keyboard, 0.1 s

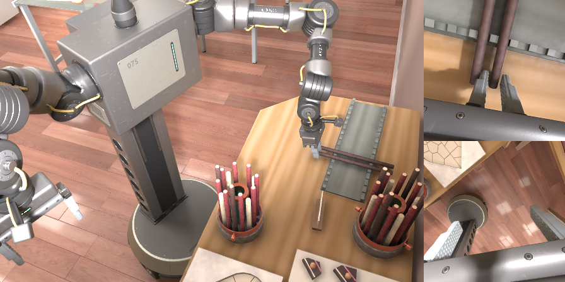R -358 565 322, 0 100 0, -70 0 -71, 110. L 279 988 840, 21 97 -11, -44 0 -90, 21. Base. Camera 1813, -7 73 68, 100 10 0

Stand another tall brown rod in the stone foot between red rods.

L> x21
